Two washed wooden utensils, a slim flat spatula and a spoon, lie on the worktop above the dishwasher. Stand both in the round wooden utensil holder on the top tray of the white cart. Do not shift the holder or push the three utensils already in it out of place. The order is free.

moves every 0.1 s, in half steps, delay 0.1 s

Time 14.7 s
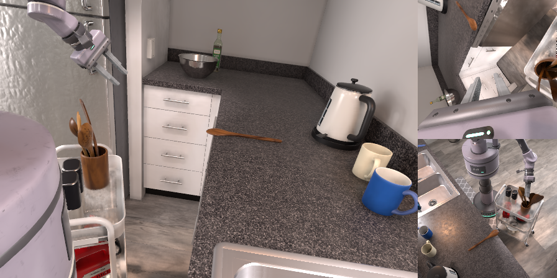C527 R440561466553572545465567435040e413456379

R624504500466480477503
R623512498467480479500
R621518499468480481504
R621524499468478481500
R620530497466476482504
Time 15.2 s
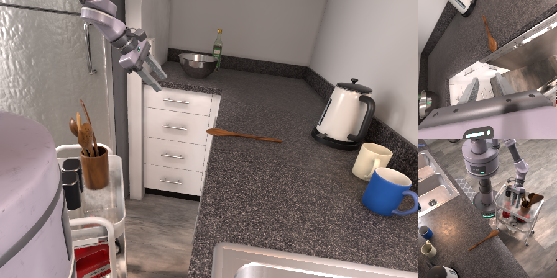C527 R473563466559574534492547412047e430462383

R618534497467476484500
R614538497467474484504
R614544497467472484500
R613550500468472485500
R612552502472474486500
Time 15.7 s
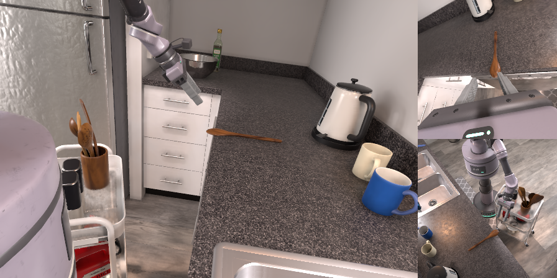C527 R505573465562574525519516403055e446477387

R607552502479476485500
R595544503488484488500
R579534506496494491500
R557522506501498493500
R539514505
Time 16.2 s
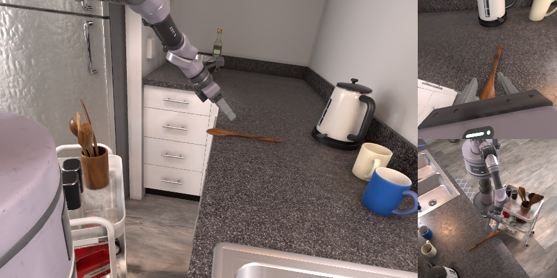C527 R531584466566572523533499406055e458497387

R519506505
hold
hold
hold
R500500500
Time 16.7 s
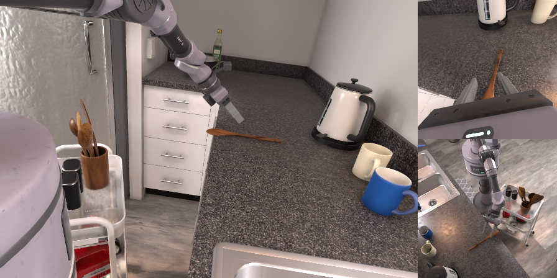C527 R535585466566571524534500406055e459499387

R500502500
R500512500
R500524500
R502534499
R500540500
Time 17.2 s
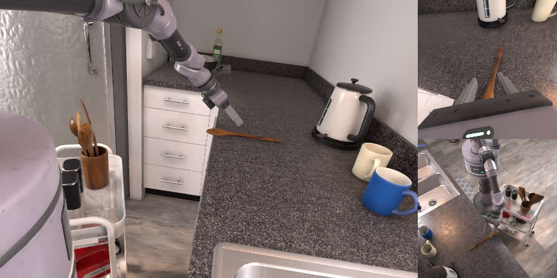C527 R535590466566571524534500406055e459503387

R500544500
R500542500
R500534500
R500526500500500500494
R501514493500504500500
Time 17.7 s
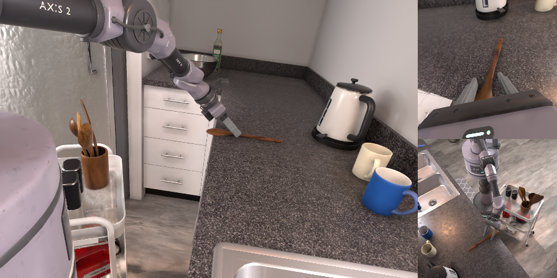C527 R535600466566571524534500406055e459514386

R501504482500506500489
R502498473500508500500
R501498467500510500483
R500500463500512500500
R500500463500512500500
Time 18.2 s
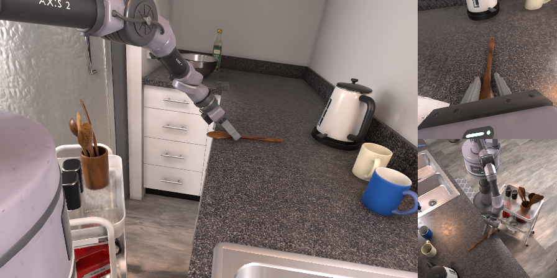C527 R535600459568571518526500403038e460508387

R500500470500510500500
R501500476498508501500
R500500480498506501500
R501500487499506498500
hold
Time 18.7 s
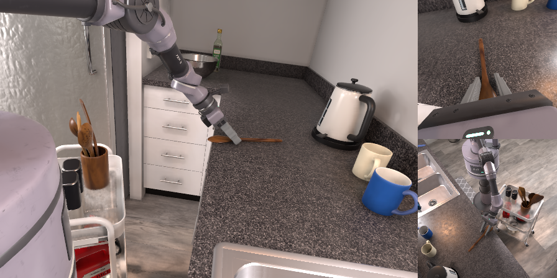C527 R535600453570571513519500402038e460504386

R499500498
hold
hold
R509500505501500502503
R517502508
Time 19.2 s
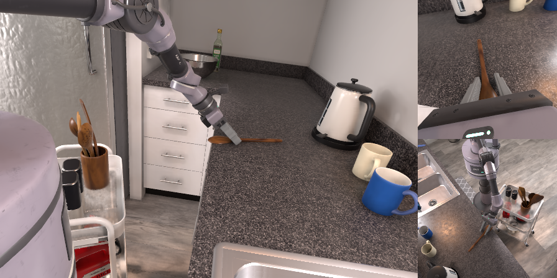C527 R536600453570571513518500402038e460505386

R522502510500500500500
R522502510
R517502508
R511500506
R507502501500500500460
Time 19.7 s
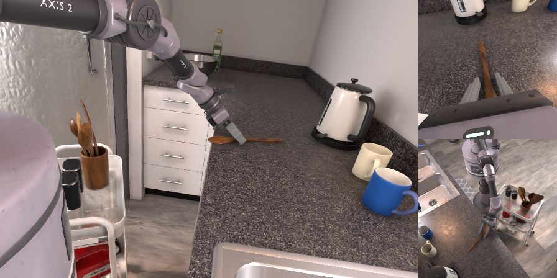C527 R540601455569571513518500402041e461512385

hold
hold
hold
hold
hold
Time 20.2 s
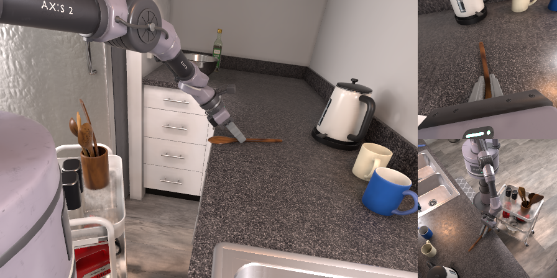C527 R541601455569571513518500402016e462512385

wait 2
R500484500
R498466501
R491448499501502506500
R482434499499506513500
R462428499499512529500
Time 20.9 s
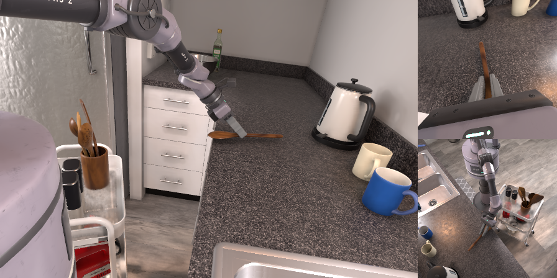C527 R539592455568572513517501401017e462500385

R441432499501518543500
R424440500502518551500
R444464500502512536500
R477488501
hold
